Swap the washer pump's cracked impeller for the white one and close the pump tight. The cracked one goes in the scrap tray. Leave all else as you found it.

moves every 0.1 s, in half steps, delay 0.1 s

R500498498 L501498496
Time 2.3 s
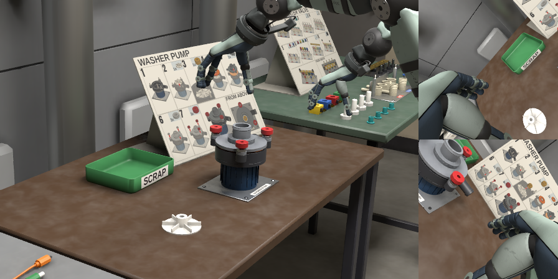C519 R579624666500600500411500546080t513490603i518589604m503590605r489590602e667557660 L514592587499600500588501453081t513510603i518411604m503411605r489410602e578538518

B503499500
B510496499
R500500498 B521491497
L497504504 B531487495
B540484494
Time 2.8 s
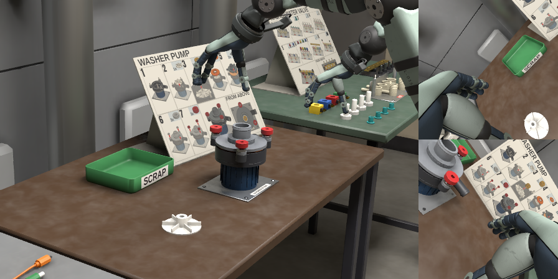C519 R575623672499600501412499547080t513490603i518589604m503590605r489590602e662557667 L509592593499600500588501452081t513510603i518411604m503411605r489410602e572539525

B546481494
B551479494
B553478493
B553478493
B550480493
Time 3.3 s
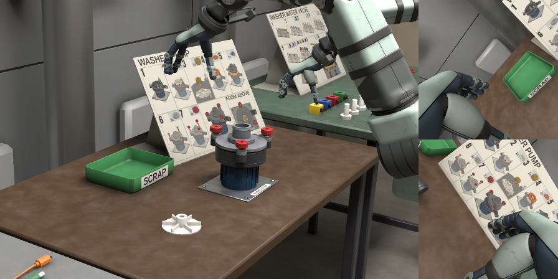C519 R559624697500600500413500549080t513490603i518589604m503590605r489590602e647557688 L492592620500600500587500450081t513510603i518411604m503411605r489410602e554538549

B547481494
B540484494
B532487496
B522491497
B512495498
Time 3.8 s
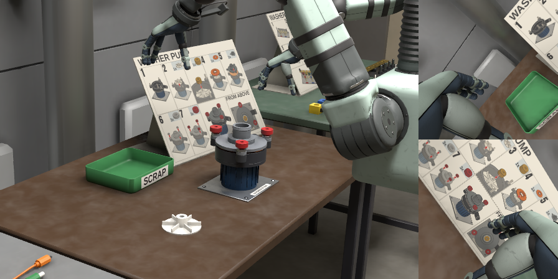C519 R548624715500600500414500551080t513490603i518589604m503590605r489590602e637557705 L480592639500600500586500449081t513510603i518411604m503411605r489410602e541538566

hold
hold
hold
hold
hold
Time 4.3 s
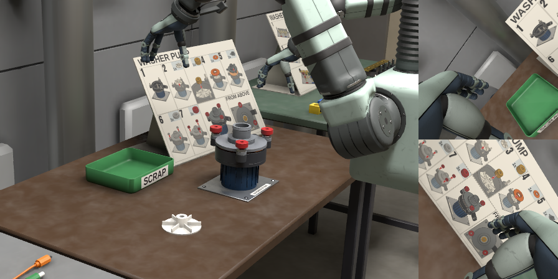C519 R549624715500600500414499551080t513490603i518589604m503590605r489590602e636557705 L480592639499600500586501449081t513510603i518411604m503411605r489410602e540538568

hold
hold
hold
hold
L500500498r500502500
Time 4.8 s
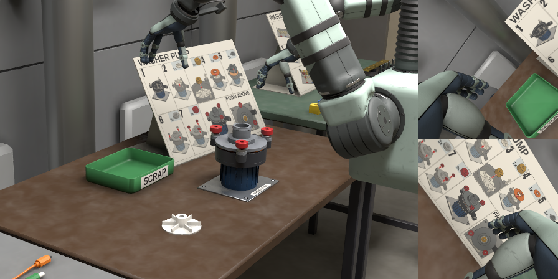C519 R549624715500600500414500551080t513490603i518589604m503590605r489590602e636557705 L480592639499600500586500449081t513510603i518411604m503411605r489410602e540538568

Li501500500m501500500r500521501
Li502500500r501546487
Lm502500500r502551465
Lr502535454
hold
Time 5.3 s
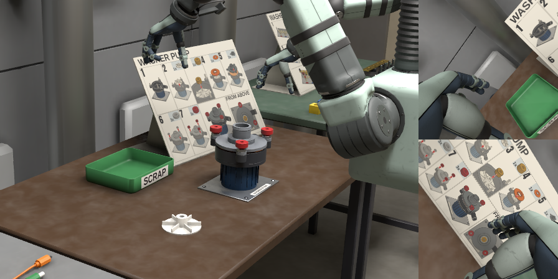C519 R549624715500600500414500551080t513490603i518589604m503590605r489590602e636557705 L480592640499600500586500449081t513510603i520411604m505411605r491465572e540538568

hold
Lr500500495
hold
Rr500498500
Ri501500500m501500500r500479500
Ri502500500r501453487
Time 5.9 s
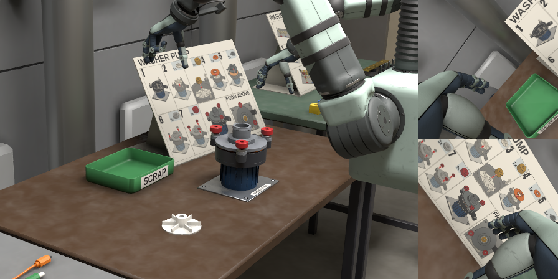C519 R549624715500600500414500551080t513490603i518589604m503590605r489585603e636557705 L480592640499600500586500449081t513511603i520411604m505411605r491466555e540538568

Rm502500500r502449465
Rr502466454
Rr501489468
Rr501499485
Rr500500495
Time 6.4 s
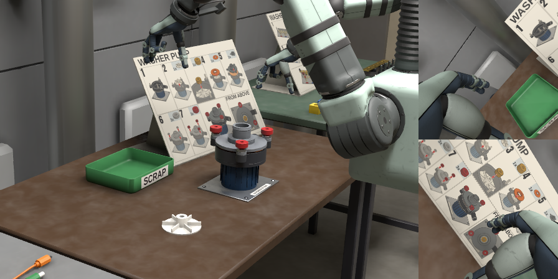C519 R549624715500600500414500551080t513489603i520589604m505590605r491534558e636557705 L480592640499600500586500449081t513511603i520411604m505411605r491466555e540538568

R501498494t500502501i500495501m500498500 L503500496500502500500t500498501i500505501m500502500
R498496477500502500500t500505501i500492501m500494500 L509504495500508500500t500495501i500508501m500506500
R495494455500506500500t500508501i500489501m500491500 L515506492500516498500t500492501i500511501m500509500
R491490428500510500500t500510501i500490500m500490500 L522510489502530498500t500490501i500511500m500510500
R489488407500512500500t500511500i500489500m500489500 L528516488502544500500t500489500i500511500m500511500
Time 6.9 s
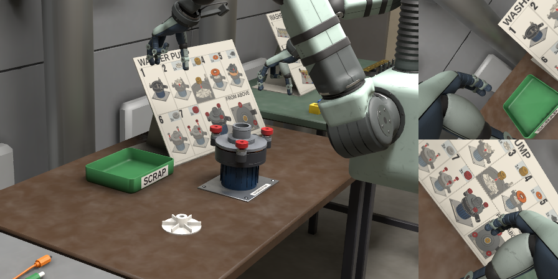C519 R547623707500600500416500554069t513497605i520578606m505581605r491534555e633553702 L482594639500600500579500439069t513503605i520423606m505419605r491466555e539538563

R488488397500516498500t500511500i500489500m500489500 L537520486500558500500t500489500i500511500m500511500
R489488395500518500500t500511500i500490500m500489500 L545522487500570500500t500489500i500510500m500511500
R488488397502520500500t500511500i500496500m500490500 L547524487500580498500t500489500i500504500m500510500
R486488397500522500500t500504500i500496500m500495500 L549526488500588498500t500496500i500503500m500505500
R486488397500522500500t500503500m500496500e434466417 L549528488500596498500t500497500m500504500
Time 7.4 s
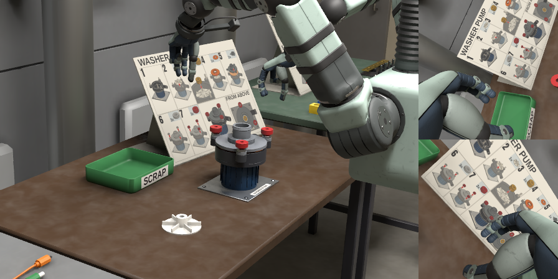C519 R544621682500600501424500566042t513512605i520566605m505567605r491534555e621542688 L492599637500600499533500406042t513488605i520434605m505433605r491466555e534541552

R488490399500518500500t500504499i500497499m500497499e436482431 L549528488502600498500t500497500i500503500
R487492403500516502500t501519496i499490498m500490497r500500498e439490436 L548526490502604500500t501482496i499510498m500509497r500500498
R489498415500514502500t500501500i501500500m500499500r501500500e447494437 L548526490500608500500t500498500i501500500m500501500r500499500
R496518449500510500500m500502501r500500501 L550528490500610500500i501498500r500500501
R501532482498506500500i501505501r500500501 L550528490500608500500i501495501r500500501
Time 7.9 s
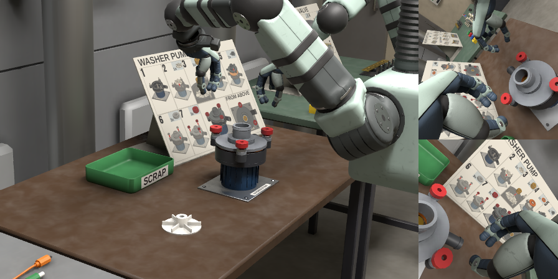C519 R541621657500600501436499577031t513518604i520562605m505562605r492534555e603536667 L506607633500600500435500424031t513481604i520438605m505438605r491466555e524549554

R502524498 L550526492500606500500
R504510503t500499500 L552526492498602500500m500499500
L552528490498598500500t500501500
L551528488500590498500
L544528489500580498500
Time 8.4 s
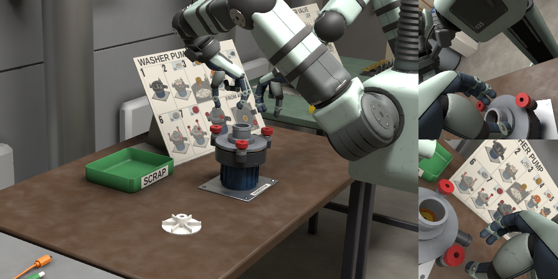C519 R541624656500600500437500577036t513515604i520564605m505564605r492534555e601537666 L518615631500600500400500505037t513485605i520436606m505436605r492466555e526550572

L540530490500572500500
L530530493500562500500
L521530495500550500500
L511524498500534500500
L504518499500520500500
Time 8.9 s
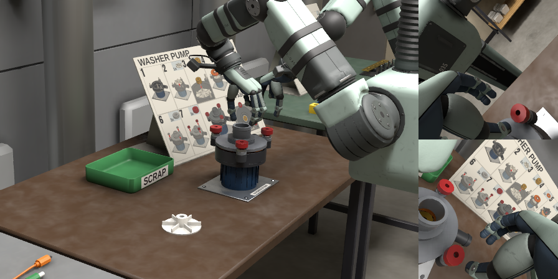C519 R541624657500600500437500577036t513515604i520564605m505564605r492534555e601537666 L525623630500600500416500554037t513485605i520436606m505436605r492466555e534549586

L500508498500508500500
hold
R502498498 L502500498
hold
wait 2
R502498498 L502498498
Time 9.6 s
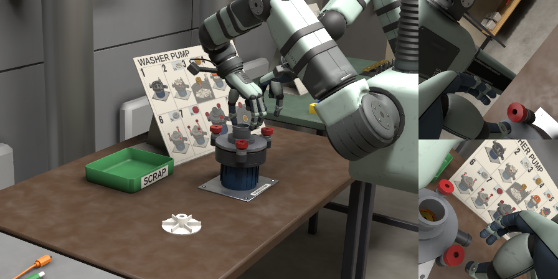C519 R541624656500600500437500577036t513515604i520564605m505564605r492534555e601537666 L525624630500600500418500557037t513485605i520436606m505436605r492466555e534549587

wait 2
R503500496500502500500 L502500498
R500506486 L501512494
R496518477502500500500 L499526492
R497538481502500500500 L498538489
R499552492t500502500i500498500m500498500 L497544491500502500500t500498500i500503500m500502500
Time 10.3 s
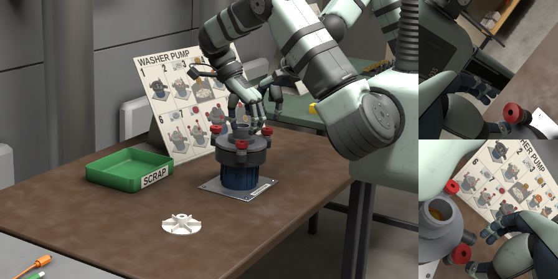C519 R540628653500600501437500578036t513515604i520564605m505564605r492534555e597538663 L524629628500600500418500557037t513485605i520436606m505436605r492466555e535550589

R502546498t500505500i500495500m500495500 L499538494t500494500i500506500m500505500
R502532500 L500526498
R504514501t500505500i500495500m500495500 L502512498t500495500i500506500m500505500
R504504499t500504500i500495500m500495500 Lt500496500i500506500m500505500
R502500498500498500500t500504500i500499500m500495500 L504498499500498500500t500501500i500506500m500505500
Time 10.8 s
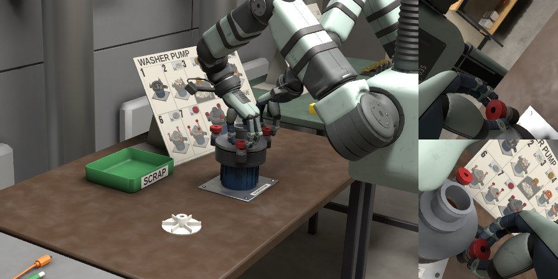C519 R540635653500600500437500578025t513520604i520558606m505558605r492534555e592541662 L524635628500600500418500558025t513480605i520443606m505442605r492466555e536551592

R502500498500490500500t500499500i499499500m500499500 L504498499500490500500t500499500i500502500m500501500
R503500496498450498500t500507499i499495499m500496499r500500499 L502500498500450502500t501490498i499504499m500503499r500500499
R503500496498408498500t501514496i499491498m500493497r500500497e547514611 L502500500500408502500t501481495i498507497m500505497r500500497e443498414
R503502496498394500500t501519494i499489497m500490496 L502498500500394500500t502478493i498509497m499509496
R505502497498396500500 L502496500502398500500t502482495m499508497
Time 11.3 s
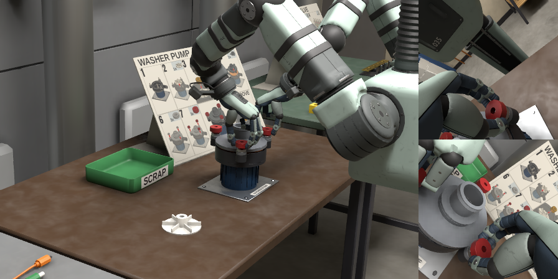C519 R540635653501600500406501535021t513523604i520556605m505557605r492534553e600544681 L524635627500600500400500508021t512478604i520445605m505443605r492466553e527551578

R505500495500400500500m500490497r500500498 L504496501500400500500t502485496i499507498m499507498r500500498
R505500495500402500500t501518494i499490497m500489496r500500498 L504496501500402500500t502487497r500500498
R503500494498400498500t502518494r500500498 L502496500502402500500t501484495m500507497r500500498
R503500494498390498500r500500498e521566560 L502496500502394502500t501482494i498509497m500508497r500500498
R503500494498380498500t504519494r500500498 L502498500500384502500t501480494r500500498
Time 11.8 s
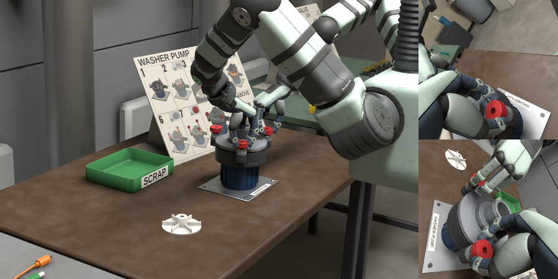C519 R540635654500600501415501447021t511522604i520554605m505557605r492534550e613560705 L524635628500600500434500425021t513479604i520446605m505444605r492466550e526547556

R503500494498376500500 L502498500500378500500r500499498
R503500494498378498500i498493498r500501498 L500496500500380500500r500499498
R505500495500382498500 L500498500500384500500
R505500495500388498500 L500498500500390502500e551466539
R505500497500394498500m499492497r500501499 L500498498500394502500r500499499e529482549
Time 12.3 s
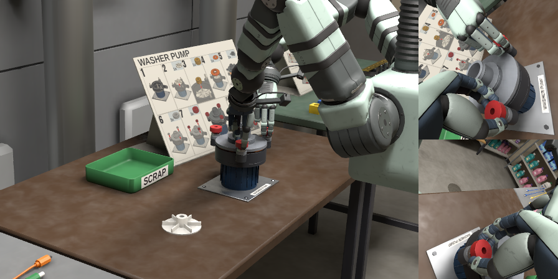C519 R540635654499600501505501400021t514521604i520554605m505555605r492535548e599560700 L524635628500600499533499406021t512478604i520446605m505444605r492465548e539538554

R503498496501396496500 L500500498500396500500e517492568
R503498496501396496500 L499500496500396500500e516500590
R503498496501390496500 L501500496500390502500t503483495i499508498m500508497e523506607
R503496496502400498500t500514497i500495499m500495499 L501498496500398502500t502489497i499505499m500505498
R503496496502438498500t500503500i500499500m500499500 L501498496500436502500t500497500i500501500m500501500
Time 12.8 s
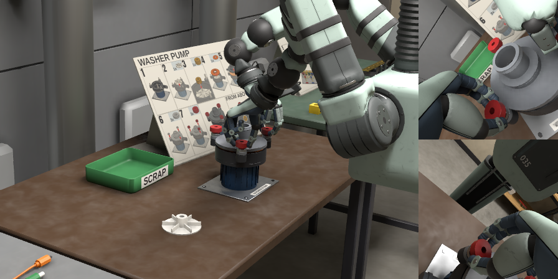C519 R540635654499600499584500445021t515522604i520555605m504555605r492536547e582552671 L524635628500600500596500471021t512478604i520445605m505443605r491464547e546537576

Rt499499500i499500500m500501500 Lt499501500i499500500m499500500
Ri499500500 Lt499501500m500499500
Rt499500500i500501500m500501500 Lt500501500i500500499
R503498496t499500500m500501500 Lt500501500i500499500m500499500
Rt499497500i500504500m500504500 Lt500504500i500497500m500497500
Rt498495499i500506500m500506500r500499503 Lt500506500i500493500m500495500r500501503
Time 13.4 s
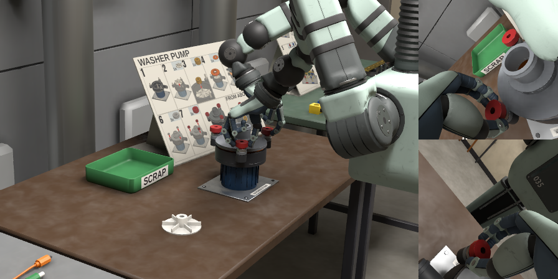C519 R540635653500600500589500454026t515518605i520557605m504557605r492536547e580551667 L524635628500600500598500480026t512480605i520443605m505441605r491464547e548537579

Rt497495499m501505500r500499504 Lt500504500i500493500r500501504
Rt498498500m501503500r500499504 Lt501502500i500496500m501498500r500501504
R500500500500520500500t499500500r500499505 L502500500500520500500r500501505
R500500500500562500500i500501500m500501500r500499504 L502498500500562498500r500501504
R500500500500594500500t500501500 L502498500502594498500r500501504
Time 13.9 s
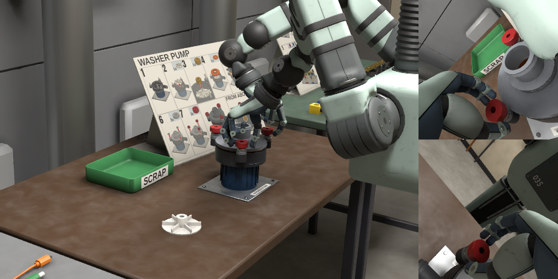C519 R540635653500600500583500444035t513514604i520562605m505562605r492534553e582553674 L524635628500600499595500469036t512485605i520436605m505437605r492466553e544537573

R500500500500602500500r500500502 L502498498502602498500r500500502
R502500498500598500500 L502498498502600500500
R503500496500598500500 L502498498502600500500e415574387
R503498496500600500500e574522569 L502498498502600500500
R503498496502604500500 L500498498502606500500
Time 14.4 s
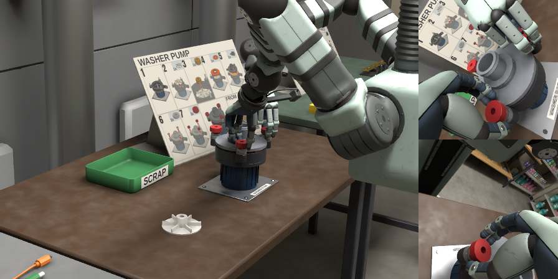C519 R540635653500600500506500400035t513515604i520563605m505563605r492534555e600561700 L524635628501600500535499406036t512485605i520436605m506437605r492466555e523552544

R503498496502612502500 L500498500502614502500
R504500499502620502500 L500498498502620502500
R504500501500622502500 L502498500502622500500
R502498500500616502500e509470479 L502500500502620500500
R500498500502610502500 L500500498502612500500
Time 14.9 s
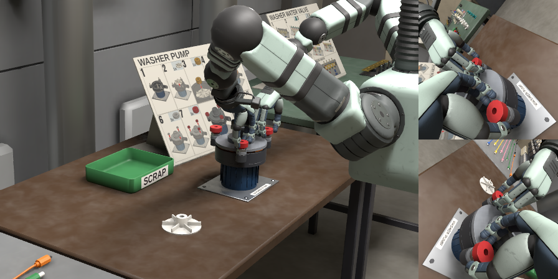C519 R540635653501600500417501444035t513515604i520563605m505563605r492534556e613558704 L524635628500600500436500423036t512485605i520436605m506437605r492466555e516558548

R500498500502604502500 L500500498500602500500
R500496500502600502500e442440410 L503500496500598500500
R500496500502598502500 L503500496500598500500
R500498500500600502500t500503500i500497500m500497500 L502500498500600500500t500497500i500503500m500503500
R500498500500612502500t500505500i500495500m500495500 L502500498500610500500t500494500i500505500m500505500
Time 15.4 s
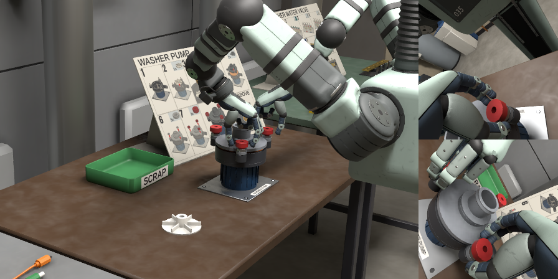C519 R540635653501600501405501532035t513515604i520563605m505563605r492534556e599543678 L524635628500600500400500505036t512485605i520436605m506437605r492466555e524553575

R500496500502602502500i500495500 L502498498500600500500i500505500m500505500
R502496498502560502500t500504500i500495500m500495500 L502498498500558500500t500495500i500505500m500505500
R502500498500500502500t499504500i500494500m500495500e495504505 L502498500500500500500t500495500i500505500m500505500
R502502498498438500500t499504500i500499500m501500500e526508575 L502500500500438502500t500500499i500505500m499500500
R503502496498400498500t499500500i500498500m500499500 L502500500500400502500t500497499i500502499m500502499e425518401
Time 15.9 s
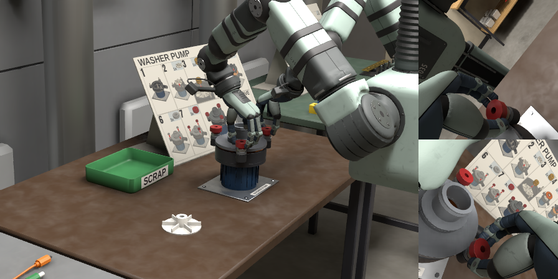C519 R540635653500600500429500571024t513520605i520558606m505557606r492534556e595541668 L524635628500600500413500549024t513480605i520443606m506443606r492466555e530551584

R503502494498392498500t500505499i500496499m500497499r500500499 L502498498500392500500t501491498i499504499m500504498r500500499
R503502496500398500500t501509497i499492498m500493497r500500497 L502498498500398500500t502486497i499506498m500507498r500500497
R505500497498400500500t501514496i499492498m500491497 L502498498500400500500t503488498i499505499m500505499
R505500497498400500500 L504496499500400500500t503490498
R503498496498396500500i499493498r500500498 L504496499500398500500r500500498
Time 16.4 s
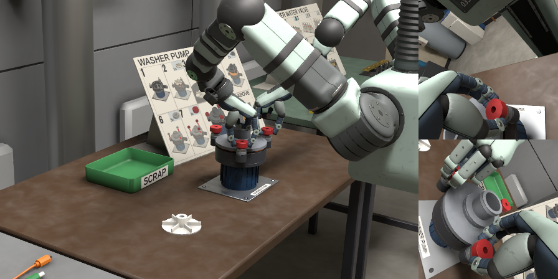C519 R540635653501600500401501486021t513522604i520556605m505557605r492534553e611555700 L524635628500600500409499459023t512479604i520444605m505444605r492466553e518555556

R503498496500388500500t501512497i499494498r500500498e512560551 L504498499500390500500t502489497m500504498r500500498
R503498496500380500500t501513496r500500498 L504498499500382500500t502487497i499505499m500505498r500500498
R500498498500376500500r500500498 L504498499500378500500t503485496i499506498r500500498e517490454
R500498498498378500500t502515496r500500498 L504496499500380500500t503484496r500500498
R500498498498386500500t501515496r500500498 L504498499500388500500t504484496r500499498
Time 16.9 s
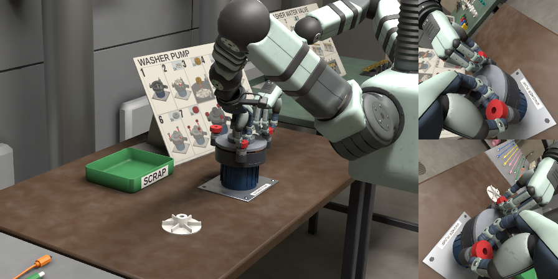C519 R540635654500600500462501408021t514521604i520554605m505555605r492534550e606563704 L524635628500600499490499401022t511479604i520444605m506444605r492466550e522553541

R500498498500396500500 L504498501500396500500t504485496m499506498r500499498
R500496498500398500500 L504498501500398502500e554442592
R500496498500400500500t498515496m500495498r500501499 L504498501498400502500e555454610
R498496500502400500500 L504498501498400500500m500506498r500499499e552472620
R498496498502392500500 L504498501498392502500e561482627
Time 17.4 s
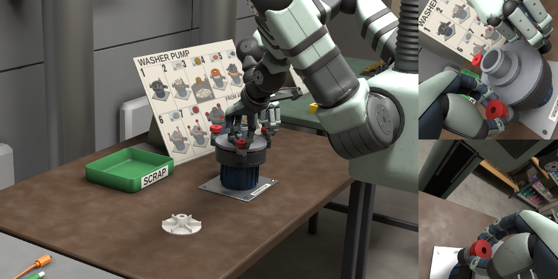C519 R540635654500600499553499415021t515521604i520555605m505555605r492534548e586555684 L524635628501600500574499433022t512478604i520444605m505444605r492465548e536540564

R498496498502404500500t498509498i500497499m500496499 L504498501498404502500t503491498i499504499m500504499
R500494498502444500500t500501500i500499500m500499500 L504498501500444502500t500499500i500501500m500501500r500501500
R501496496502500500500t500499500i500499500m500499500r500499500 L504498501500498502500t500501500i500499500m500499500r500501501
R501498496504560501500t500498500i499500500m500500499e522508564 L502500500498558500500
R503500496502596500500i499500500 L502500500498596500500t500501500i500499500m500499500
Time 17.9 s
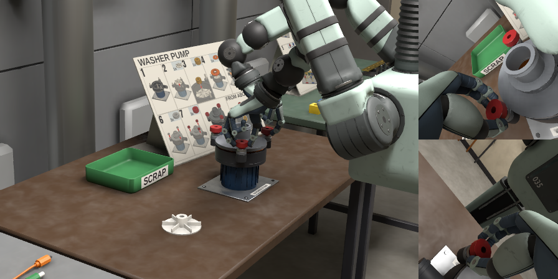C519 R540635653500600499584500446024t516520604i520556605m505557606r492534548e582552673 L524634628500600500596500471025t512480605i520442605m505442606r492465548e540539572

R503500496500604500500t500499500i499501500m500501500 L502500498502604500500t500501500i500499500m500499500
R500500498500600500500t500496500i500504500m500504500 L504500499502602500500t500504500i500496500m500496500e409568372
R503500496502600500500t499495500i500506500m500506500r500500503 L503498496500600500500t500505500m500495500r500501503
R505498497502600500500t498495500r500499505 L500498498500600500500t501504500i500496500r500501505
R504498499500604500500t498499500 L500498498502604500500t501502500m501498500
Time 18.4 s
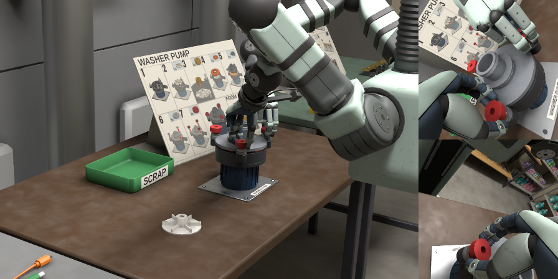C519 R540635653500600501506501400033t515515604i520561605m505561605r492534549e601558698 L524635628500600500535500406033t512484605i520438605m505438606r492466550e520555543

R504500499500612500500r500500504 L502498500502614500500r500500504
R502500498500618502500t499502500r500501503 L500500500502622500500r500500503
R502498500502622502500 L500500500502624500500
R502498500502620502500e510468477 L500500498502620500500
R500498500502614502500r500500501 L502500498502614500500
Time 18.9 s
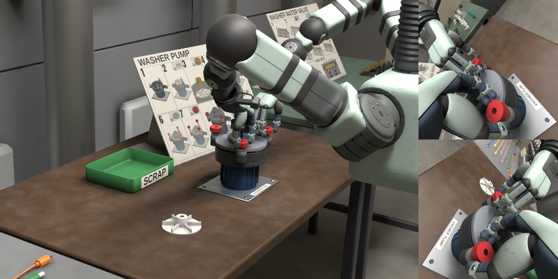C519 R540635653501600501417501444035t513515604i520563605m505563605r492534555e613554701 L524635628500600500436500423036t513485604i520437605m506437606r492466555e514561547

R500498500500604502500e459444427 L502500498500604500500
R500498500500600502500 L502500498500600500500
R500496500502600502500 L502498498500598500500
R500496500502604502500t500503500i500497500m500497500e434460368 L502498498500604500500t500497500i500503500m500504500
R500496500502614502500t500505500i500495500m500496500 L502500498502612500500t500495500i500505500m500506500
